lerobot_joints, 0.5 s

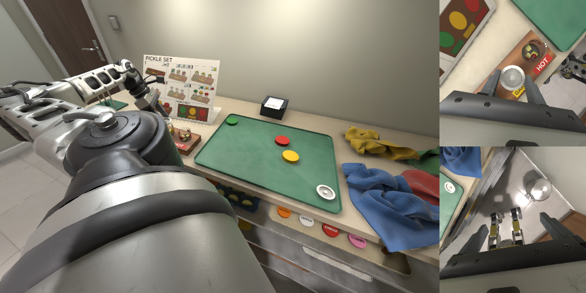R joints 133 41 -102 105 -55 98 -117, 372 -156 316, 0 0 -100, 0 -100 0, 110. L joints 97 128 -95 77 -70 83 -74, 130 672 101, 39 -16 -91, -37 -93 0, 50. Torso joints 382. Base. Head 63 42. Camera 79 74 442, 34 66 -67, 89 -46 0
{"right_j1.pos": 132.5, "right_j2.pos": 40.6, "right_j3.pos": -102.1, "right_j4.pos": 104.6, "right_j5.pos": -55.1, "right_j6.pos": 97.9, "right_j7.pos": -117.0, "right_grip.pos": 100, "left_j1.pos": 96.8, "left_j2.pos": 128.3, "left_j3.pos": -94.8, "left_j4.pos": 77.2, "left_j5.pos": -70.3, "left_j6.pos": 82.6, "left_j7.pos": -74.2, "left_grip.pos": 46, "t1.pos": 381.6, "forward.pos": 0.0, "left.pos": 0.0, "turn_left.pos": 0.0, "pan.pos": 62.5, "tilt.pos": 41.7}

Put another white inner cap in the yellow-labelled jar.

{"right_j1.pos": 132.5, "right_j2.pos": 40.6, "right_j3.pos": -102.1, "right_j4.pos": 104.6, "right_j5.pos": -55.1, "right_j6.pos": 97.9, "right_j7.pos": -117.0, "right_grip.pos": 100, "left_j1.pos": 97.8, "left_j2.pos": 128.3, "left_j3.pos": -97.4, "left_j4.pos": 76.9, "left_j5.pos": -70.4, "left_j6.pos": 80.6, "left_j7.pos": -75.7, "left_grip.pos": 41, "t1.pos": 381.6, "forward.pos": -0.2, "left.pos": 0.0, "turn_left.pos": 0.0, "pan.pos": 62.4, "tilt.pos": 41.7}
